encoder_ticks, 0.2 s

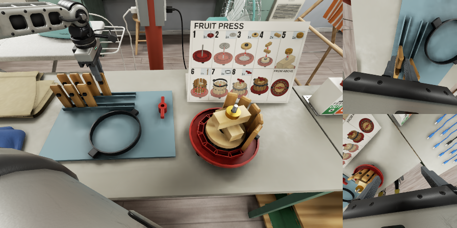R joints 108 35 -103 62 -76 94 -155, 561 -273 301, 0 0 -100, 0 -100 0, 110. L joints 88 72 -102 78 -87 77 -56, 441 490 126, 0 0 -100, -88 -47 0, 24. Torso joints 455. Base. Head 26 52. Camera 108 33 522, 56 27 -78, 43 -90 0
3275,2448,872,2748,1185,3122,287,110,3048,2867,893,2934,1052,2921,1411,24,455,0,0,2048,2340,2635

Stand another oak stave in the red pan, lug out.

3275,2448,872,2748,1185,3122,286,110,3043,2865,893,2930,1053,2914,1409,0,455,0,0,2048,2340,2635
